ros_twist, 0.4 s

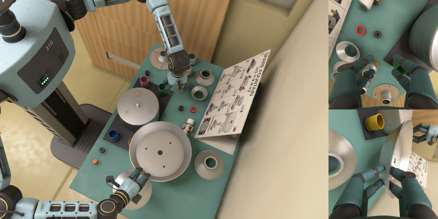R 539 -155 143, 14 79 -59, 11 58 81, 0, tips 18 -4 129, 19 7 131, -19 7 131, -19 -5 130. L 495 265 111, 1 0 -100, -82 -57 0, 39, tips 19 28 131, 19 -28 131, -19 -27 131, -19 27 131. Base. Camera 672 -285 1143, -16 38 -91, 91 42 1

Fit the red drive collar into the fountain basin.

right_twist: {linear: {x: -0.057, y: 0.122, z: 0.052}, angular: {x: 0.00, y: 0.00, z: 0.73}}
right_gripper: {position: 0.000}
right_thumb: {thumb_x: 0.000, thumb_y: 0.000, thumb_z: 0.000}
right_index: {index_x: 0.000, index_y: 0.000, index_z: -0.003}
right_middle: {middle_x: 0.000, middle_y: 0.000, middle_z: -0.002}
right_ring: {ring_x: 0.000, ring_y: 0.000, ring_z: 0.000}
left_twist: {linear: {x: 0.057, y: -0.017, z: -0.004}, angular: {x: -0.01, y: 0.01, z: 0.72}}
left_gripper: {position: 0.040}
left_thumb: {thumb_x: 0.000, thumb_y: 0.000, thumb_z: 0.000}
left_index: {index_x: 0.000, index_y: 0.000, index_z: 0.000}
left_middle: {middle_x: 0.000, middle_y: 0.000, middle_z: 0.000}
left_ring: {ring_x: 0.000, ring_y: 0.000, ring_z: 0.000}
cmd_vel: {linear: {x: 0.000, y: 0.000}, angular: {z: 0.000}}
